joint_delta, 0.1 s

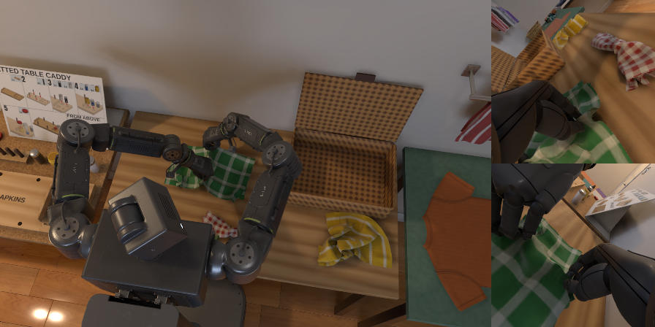R joints 87 18 -121 65 -36 39 106, 561 -25 81, 0 0 -100, 1 100 0, 0, tips 15 38 102, 18 50 104, 4 42 105, -10 43 102, -23 44 92. L joints 85 26 -117 99 98 -27 -27, 434 -18 81, 0 0 -100, 0 100 0, 0, tips 12 -30 105, 17 -43 106, 3 -42 105, -11 -39 102, -23 -39 92. Torso joints 755. Base. Camera -160 -248 1420, 45 6 -89, 14 -99 1

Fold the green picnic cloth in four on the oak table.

R507502499506500501504500t501519490i499490496m500493497r500500500l500500500 L507500501506499497508499t504471486i500515493m501508496r500500500l500499500
